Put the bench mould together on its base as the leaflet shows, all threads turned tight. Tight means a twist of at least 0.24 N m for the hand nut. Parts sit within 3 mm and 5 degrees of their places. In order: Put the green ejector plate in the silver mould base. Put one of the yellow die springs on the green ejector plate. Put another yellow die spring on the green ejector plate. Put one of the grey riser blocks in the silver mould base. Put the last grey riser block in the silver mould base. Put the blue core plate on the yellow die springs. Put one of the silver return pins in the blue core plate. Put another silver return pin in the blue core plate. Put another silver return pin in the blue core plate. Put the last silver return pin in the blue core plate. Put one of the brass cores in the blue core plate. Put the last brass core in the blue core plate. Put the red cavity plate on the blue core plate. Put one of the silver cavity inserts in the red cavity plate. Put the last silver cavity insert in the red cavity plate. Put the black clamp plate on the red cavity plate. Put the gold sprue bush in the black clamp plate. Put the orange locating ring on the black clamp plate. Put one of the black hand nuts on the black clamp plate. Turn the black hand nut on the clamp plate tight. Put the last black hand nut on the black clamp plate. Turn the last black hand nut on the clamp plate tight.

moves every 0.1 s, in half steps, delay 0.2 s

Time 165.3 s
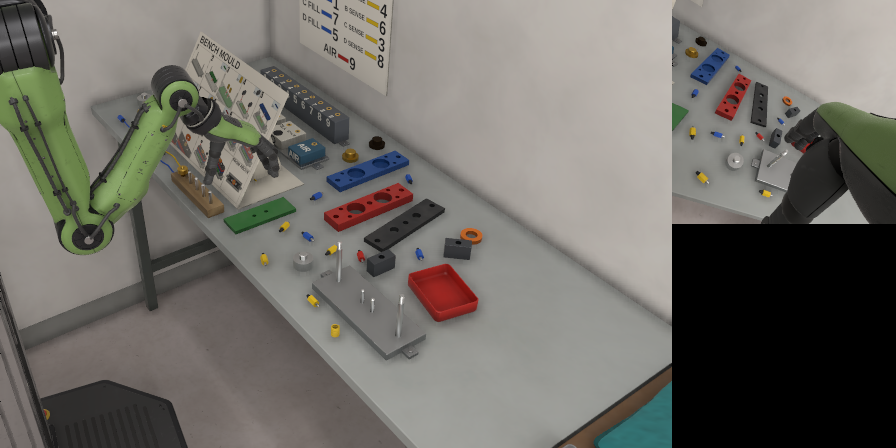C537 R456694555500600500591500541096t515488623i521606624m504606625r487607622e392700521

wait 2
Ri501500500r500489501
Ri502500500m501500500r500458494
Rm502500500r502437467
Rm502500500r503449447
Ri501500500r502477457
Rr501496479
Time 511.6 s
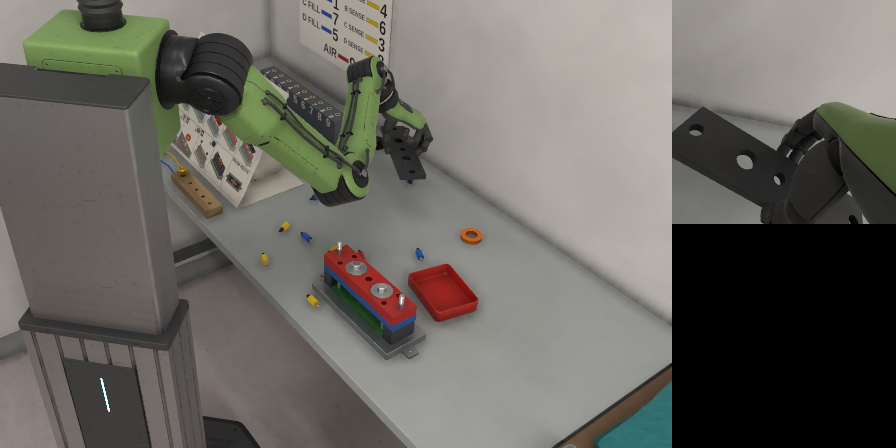C537 R545727619496600503600504508052t515513624i524580625m507580625r490543556e504699550

Rt503535491i498482497m499483496 B452501437
R498496496t503532492i498483497m499485496 B449502432
Rt502529494i498485498m499486497 B447502427
Rt502527494i499486498m500487497 B447502426
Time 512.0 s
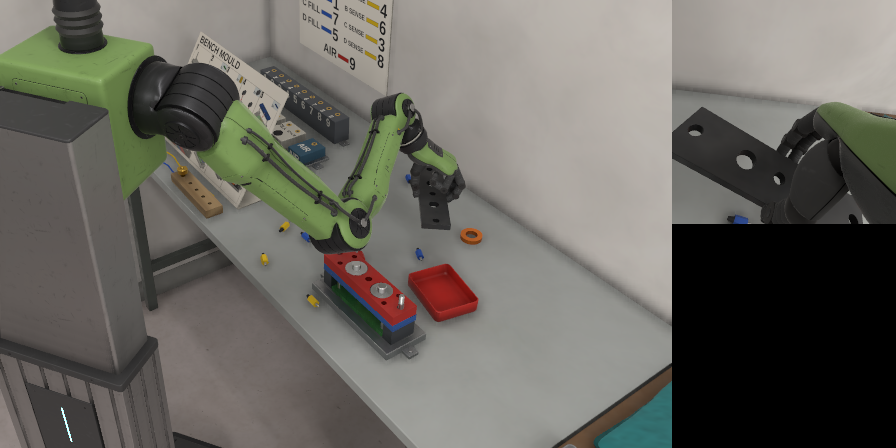C537 R556728574497600504599504490052t515514625i524580625m506581625r490543556e502699510

Rt502525495i499487498m500488497 B449502426
Rt502524495 B451502427
Ri499488498m499489497 B453502431
Rt502525495i499487498m499488497 B458502437
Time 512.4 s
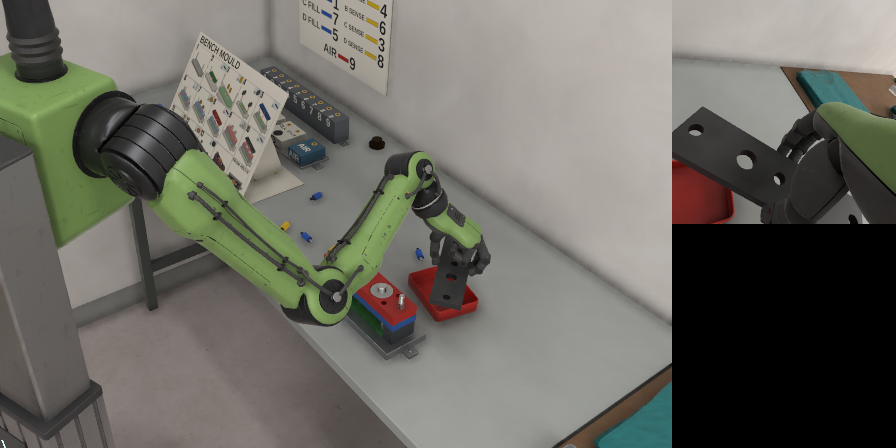C537 R556727512498600505594504466052t515513624i524580625m507581625r490543556e490699467

Rt502528494i499486498m500487497 B463501445
Rt502532493i499484498m500485496 B469501455
B476500464
R500498504 B485500475
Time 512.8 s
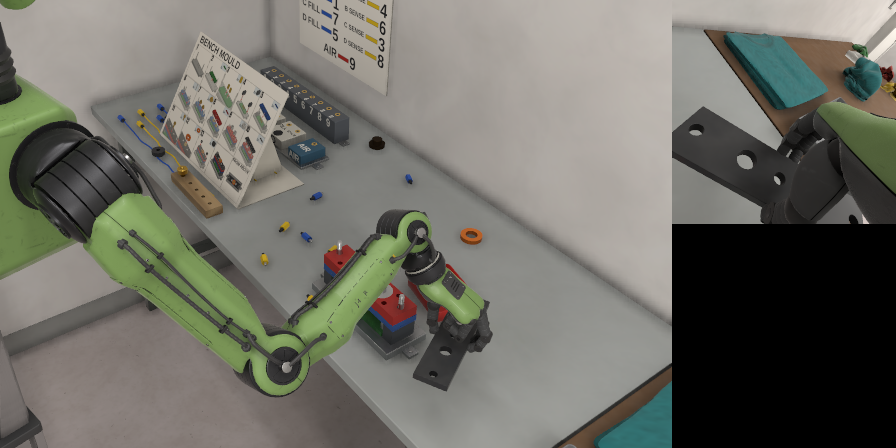C537 R549727473499600505588503452052t515513624i524580625m507581625r490543556e475699438

B492500487
R503498505
Rt503530494
hold
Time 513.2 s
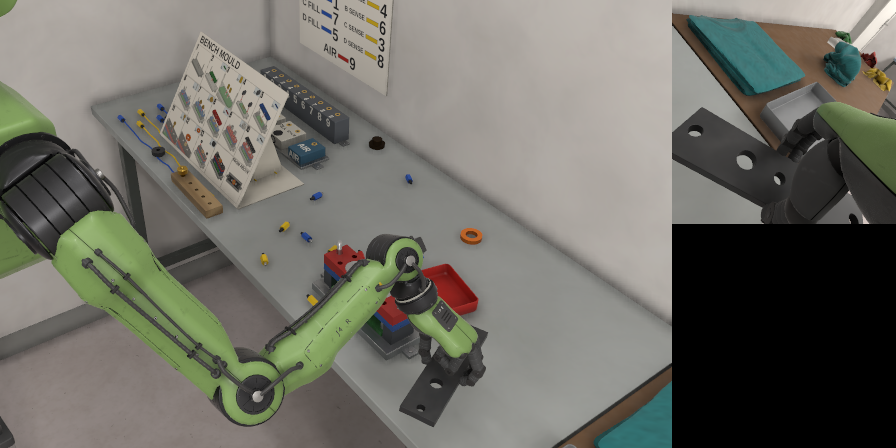C537 R547727467499600505586504449052t515513624i524580625m507581625r490543556e471699431

hold
Rt503529494i498485498m499486497
hold
hold
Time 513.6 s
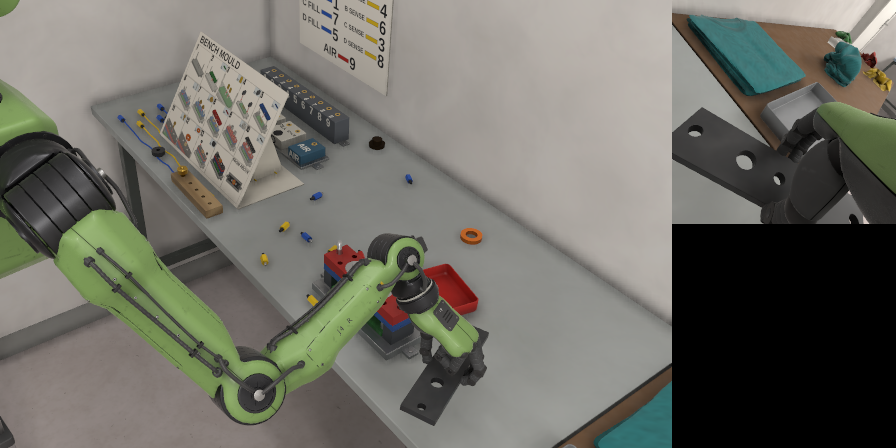C537 R547727466499600505586504449052t515513624i524580625m506580625r490543556e471699431

R497496504
R492490515500492500500t502531493
R487486531502484499500
R481486550502476499500
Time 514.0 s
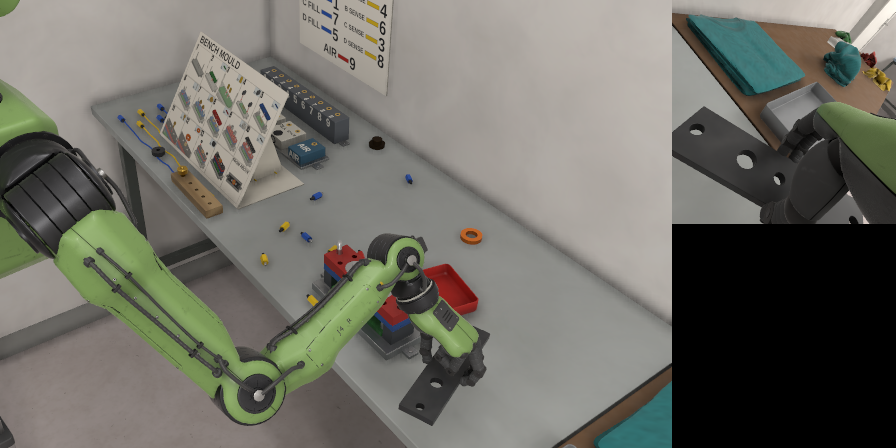C537 R546727468498600505587504451052t515513624i523580625m506580625r490543556e471700431

R475490562502470499500
R475494569502466499500
R473496570502464499500
R472498573502464499500
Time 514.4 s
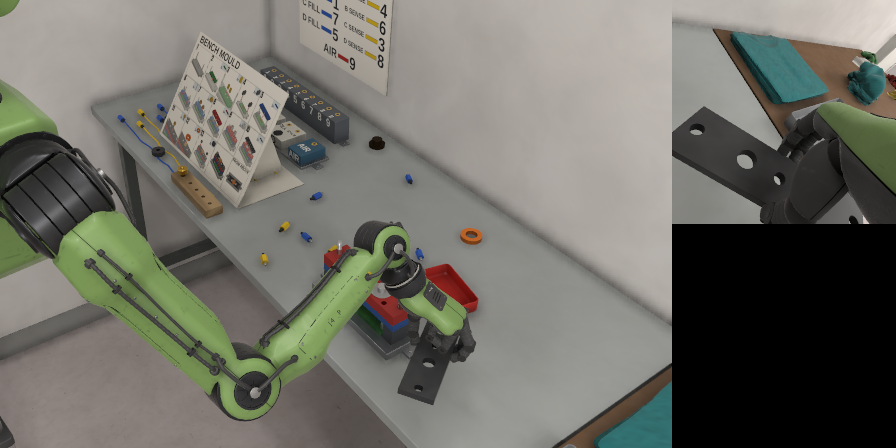C537 R541725481498600506597504474052t515513624i523581626m506580625r490543556e468703436

R470500574502466499500
R471500575504466498500
R471500575502466499500
R470502578502464499500t501530494
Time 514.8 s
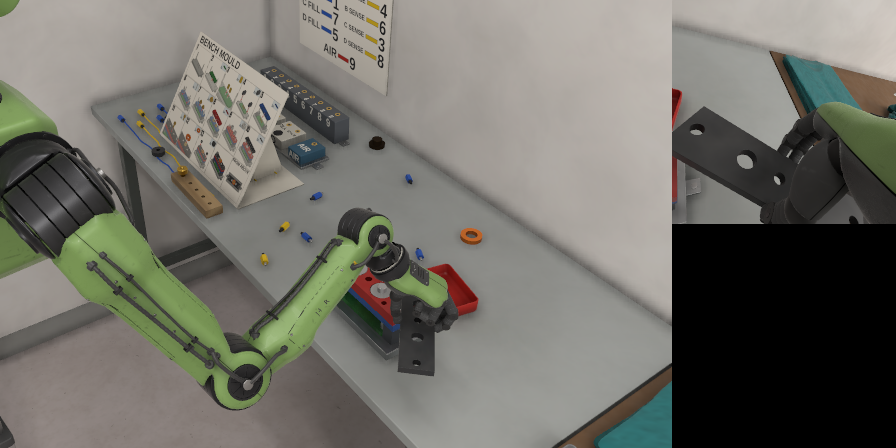C537 R535725495497600507600503497052t515513624i523581626m506581625r490543556e464706445

R467502582502464499500
R467504582502466499500
R467504582502466499500
R466506583501464497500
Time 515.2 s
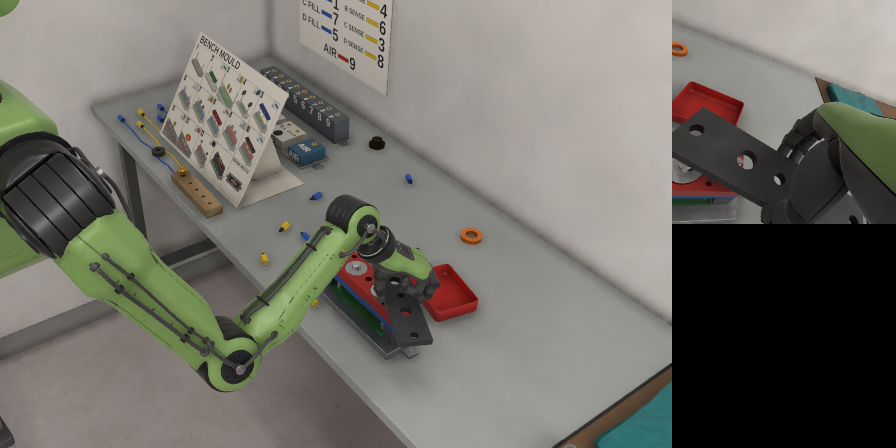C537 R528727514496600506596503527052t515513624i523580626m506581625r490543556e459708456

R465508585503464496500
R466510583502468499500
R468510574502472499500
R475512557501478497500
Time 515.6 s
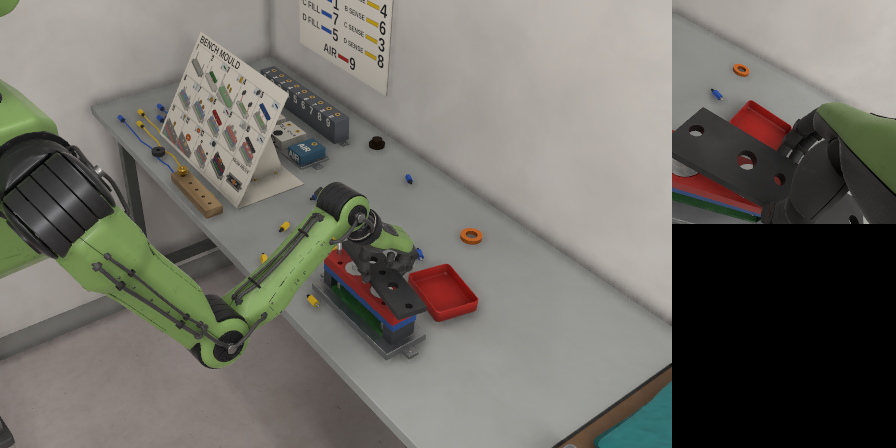C537 R521729532495600505586501551052t514513625i523580626m506581625r490543556e454708468

R482512540502484499500
R490506521
hold
hold
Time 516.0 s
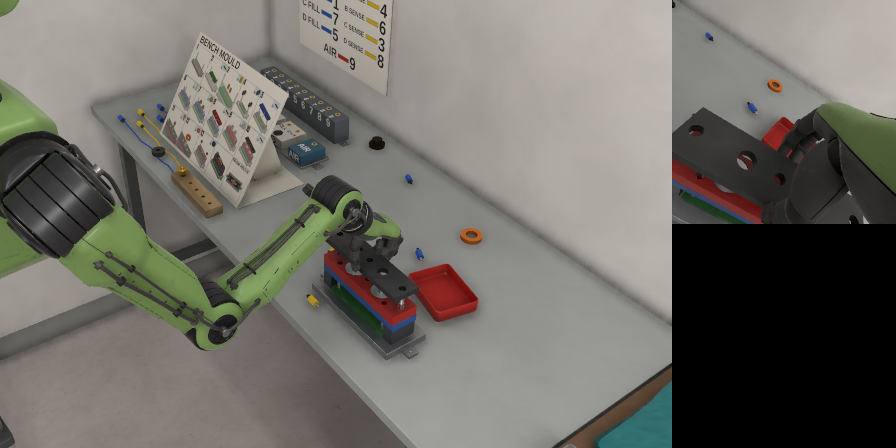C537 R518732539496600505581500558052t514513625i523580626m506581625r490543556e451707474

hold
hold
hold
R497496499
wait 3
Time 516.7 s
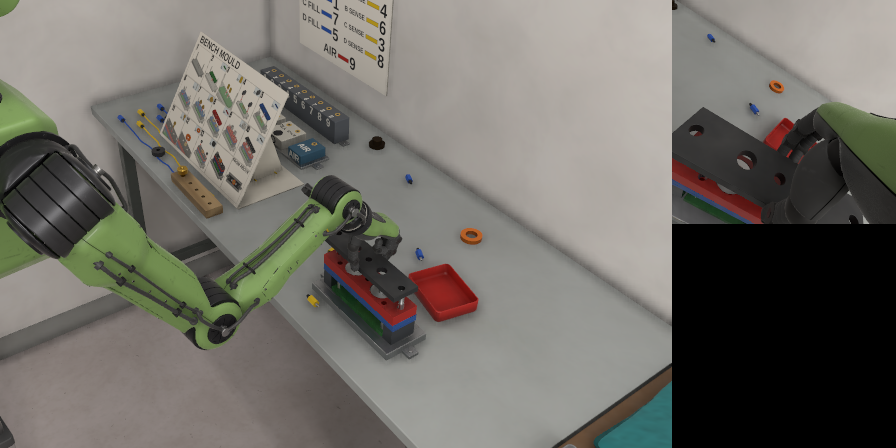C537 R518732539496600506581500558052t514513625i523580626m506581625r490543556e451707474

R504504503
R506512504
R504512503
R501512502500498500500
R500520500
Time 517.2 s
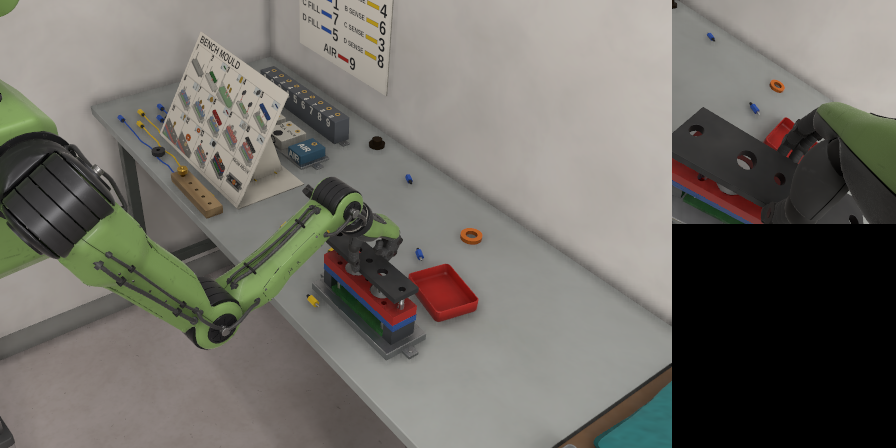C537 R519734540496600506581500558052t514513625i523580626m506581625r490543556e451707474

R499528498500500500500
R499528498
R500522500
R498510501
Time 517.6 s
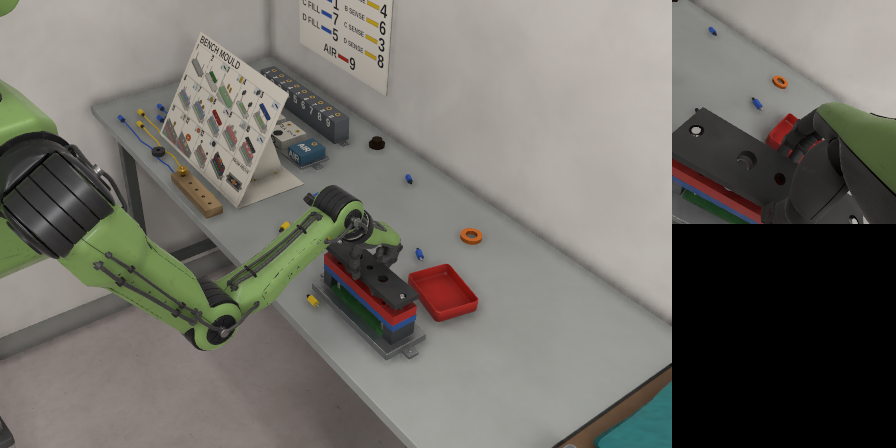C537 R519740539496600505581501559052t514513625i523580626m506581625r490543556e450708473

hold
hold
hold
R500500500t501515498i500492499m500493498
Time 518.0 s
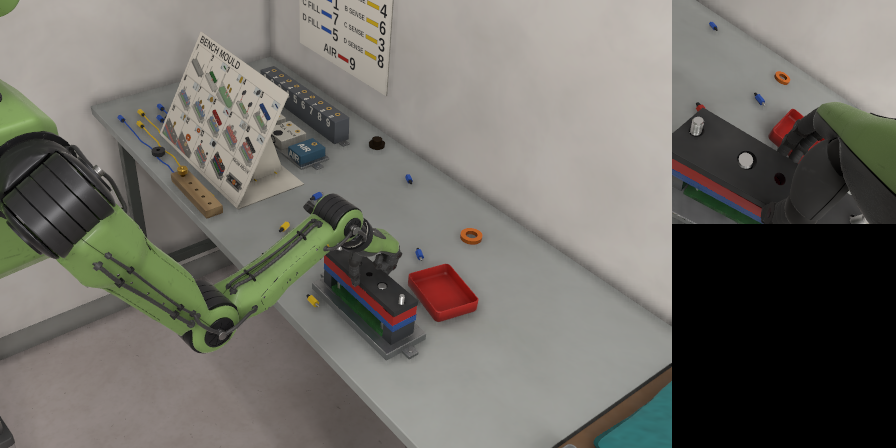C537 R519742540496600505581500559053t514513625i523580625m506581625r490543556e450708473

Rt499500500i500499500m500499500
Rt500499500i500502500m500502500
Rt500498500i500503500m500503500
Rt500497500i500504500m500504500
Rt500492500i500507500m500507500r500499502
Rt500494500i500504500m500504500r500499505
Rt501497500r500499505
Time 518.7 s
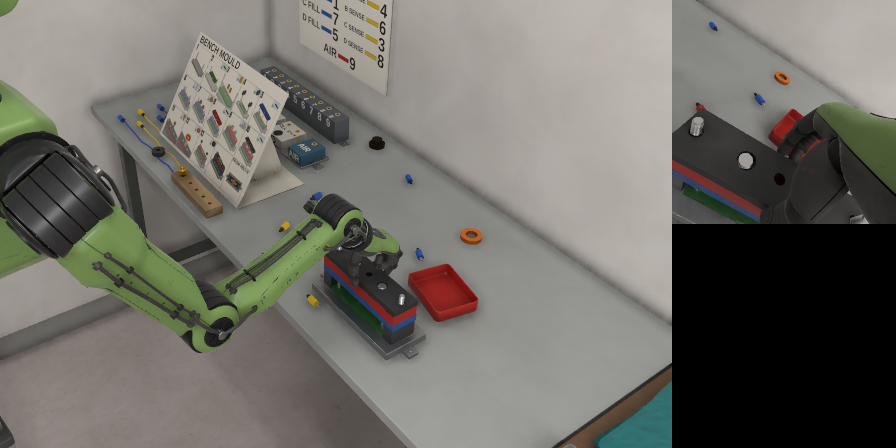C537 R519742540496600505581500559063t514508625i523586626m506586625r490543556e450708473

R497490499t501510500i500491500m500490500r500498508
R497470499i500489500m500488500
R488452495498498501500t500510500i500489500m500488500
R469444484496494500500t500508500i500495500m500503500
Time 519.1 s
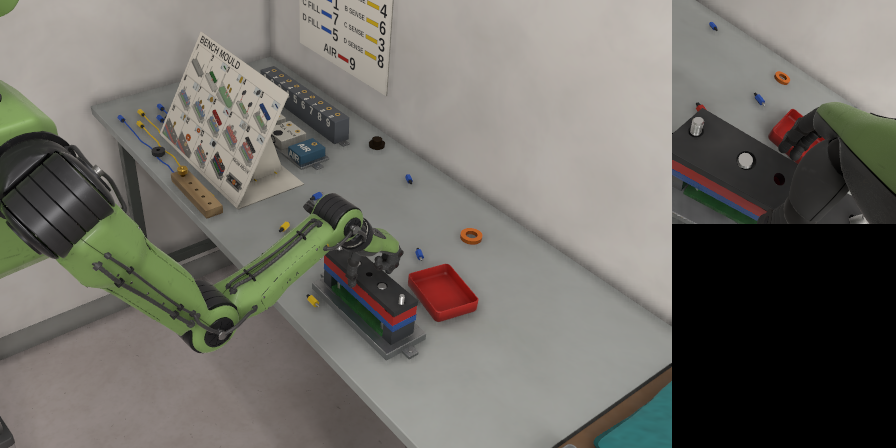C537 R519739539496600505581500559054t515512625i523581626m506580625r490541565e450708473

R450450472492488502500t500503500i500496500
R432462463490484503500t500503500
R428476460490482503500t500503499m500496499
R432488463490484503500t501517496i499491498m500487498r500500498
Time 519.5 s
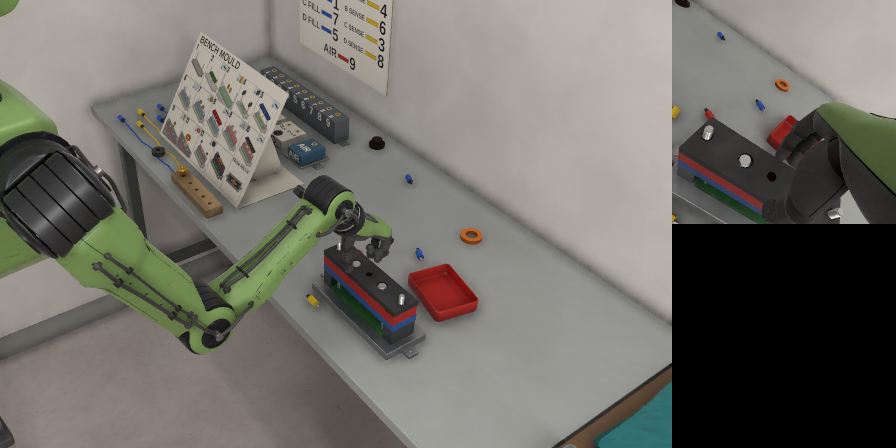C537 R511729535495600501577503563046t515518625i523575626m506582625r490540566e446710472

R443498468491486505500t500501500i501500500m500495500r500500501
R460506478493488504500i501502500m500496501r500500501
R473506487m500500501
hold
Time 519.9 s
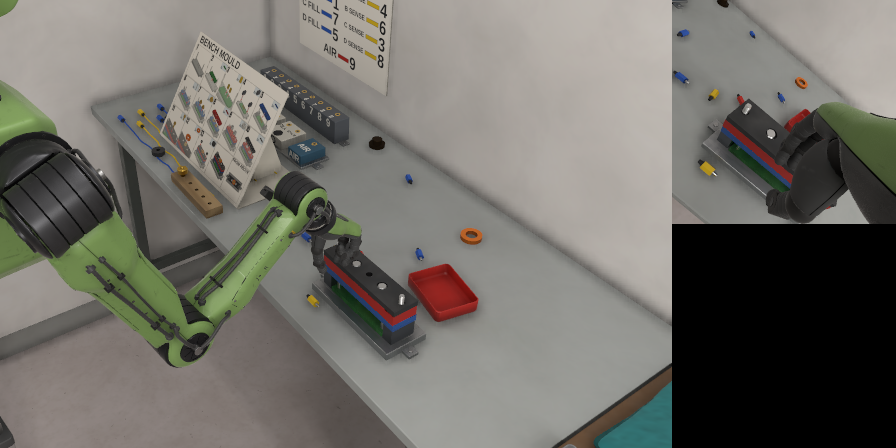C537 R497727526494600494569509572035t515523624i524572625m506575625r490540566e439713469

R497500499498498501500
hold
R500500500500500500500
R500500500 B501500502
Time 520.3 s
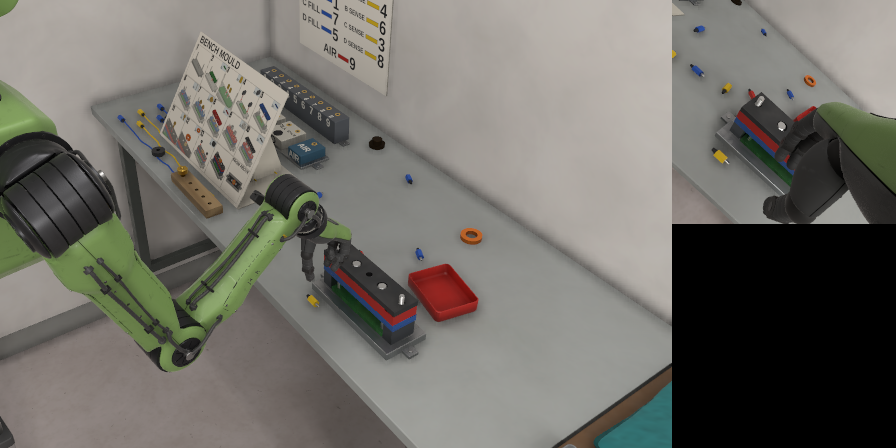C537 R495727526493600493568510573039t515520625i524574625m506574625r490540566e438714469

B502500509
B505500519
B507500528
R500502504 B510500537
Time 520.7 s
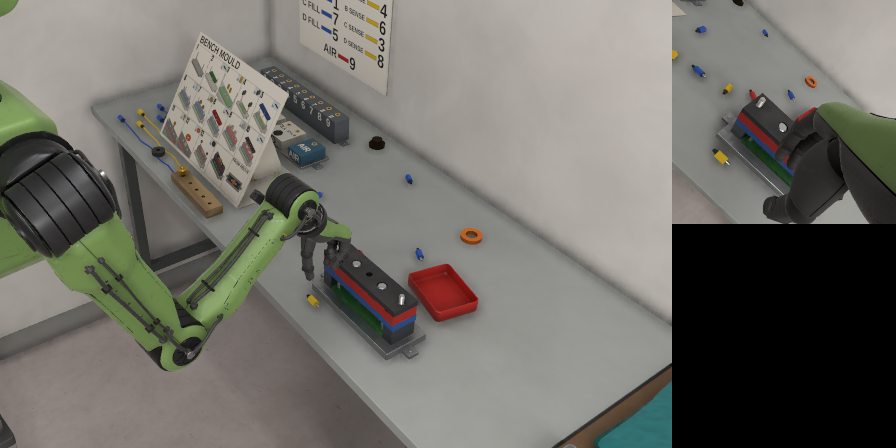C537 R494727529494600493566509574039t515520625i524574625m506574625r490540566e438714471

B512501546
B514501554
B516501560
B518501566
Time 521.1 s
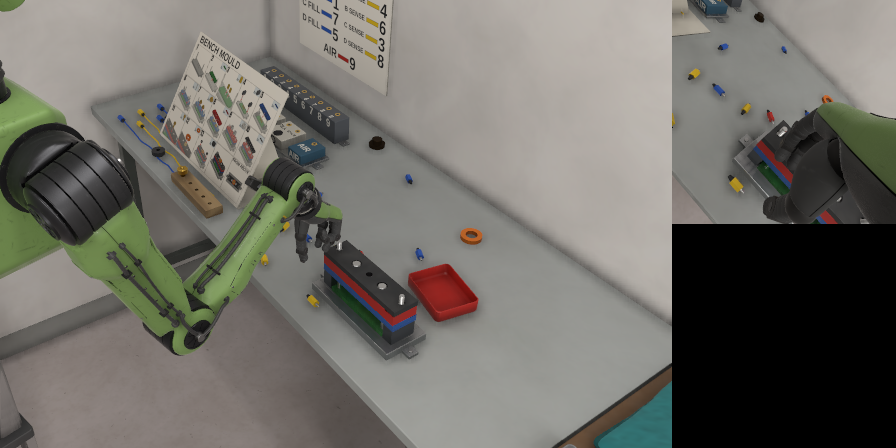C537 R488727548494600492555509583039t515520625i524574625m506574625r490540566e440714483

B519501571
R498500502 B520501575
B521502579
B522502581
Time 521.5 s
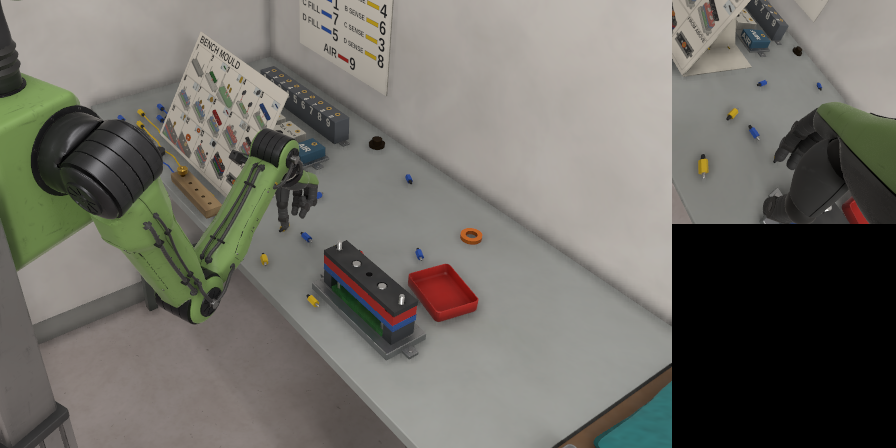C537 R473727576496600491537510592039t515520625i524574625m506574625r490540566e441714502

B522502580
B521502579
B521502578
B521502575
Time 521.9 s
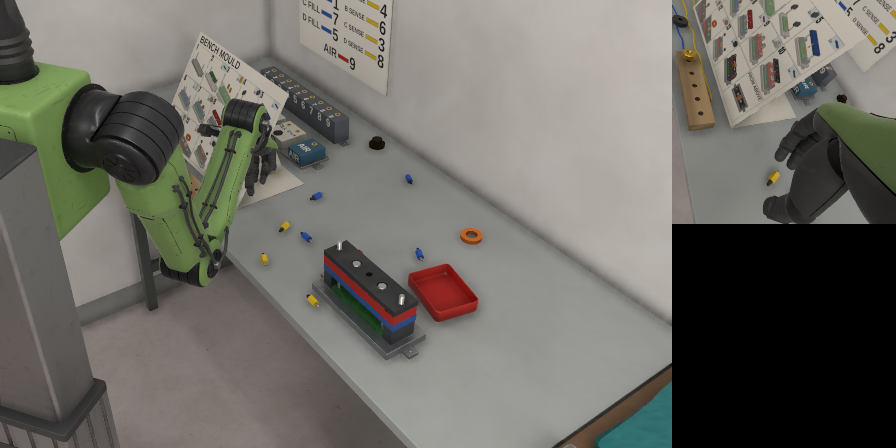C537 R449728604498600490513510599039t515520625i524574625m506574625r490540566e436714524

B519502571
B517501566
B516501560
B515501554
